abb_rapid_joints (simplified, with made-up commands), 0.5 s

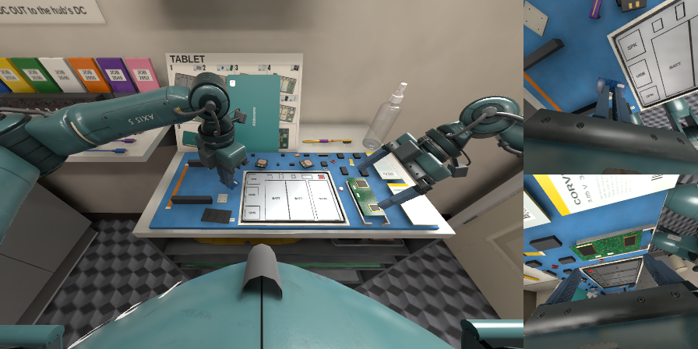R joints 92 80 -91 111 -59 73 -64, 392 -272 67, 0 57 -82, -100 -1 -1, 110. L joints 87 31 -81 109 -89 99 38, 408 88 61, 0 1 -100, -64 -76 0, 8. Torso joints 259. Base. Head 0 46. Camera 110 0 388, 70 0 -72, 0 -100 0
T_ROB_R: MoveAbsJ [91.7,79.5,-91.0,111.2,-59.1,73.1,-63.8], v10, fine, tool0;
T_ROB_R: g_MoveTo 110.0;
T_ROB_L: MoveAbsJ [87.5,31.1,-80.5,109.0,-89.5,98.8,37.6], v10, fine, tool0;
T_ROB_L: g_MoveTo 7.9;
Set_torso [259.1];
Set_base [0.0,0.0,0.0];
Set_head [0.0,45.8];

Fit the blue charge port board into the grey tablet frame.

T_ROB_L: MoveAbsJ [86.2,23.1,-81.9,106.6,-91.7,97.2,-0.7], v150, fine, tool0;
T_ROB_L: g_MoveTo 0.4;
Set_base [0.2,0.0,0.0];
